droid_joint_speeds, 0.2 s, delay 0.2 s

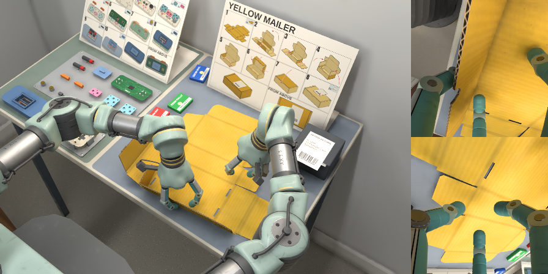R joints 86 24 -81 61 -113 102 90, 623 -124 70, -2 31 -95, -9 95 31, 44, tips 0 -30 147, 26 15 147, -26 15 147. L joints 78 12 -79 92 -130 111 94, 462 -34 29, -11 -15 -98, 61 77 -18, 66, tips 0 73 146, 16 -9 148, -28 -16 146. Torso joints 292. Base. Camera 24 -425 1015, 52 36 -78, 57 -82 0

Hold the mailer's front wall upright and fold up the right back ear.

[0.00, 0.00, 0.00, 0.00, 0.00, 0.00, 0.00, 0.69, 0.000, 0.000, 0.000, 0.000, 0.000, 0.000, 0.000, 0.000, 0.000, 0.00, 0.00, 0.00, 0.00, 0.00, 0.00, 0.00, 0.67, 0.000, 0.000, 0.000, -0.007, 0.002, -0.004, 0.000, 0.000, 0.000, 0.000, 0.000, 0.000, 0.00]
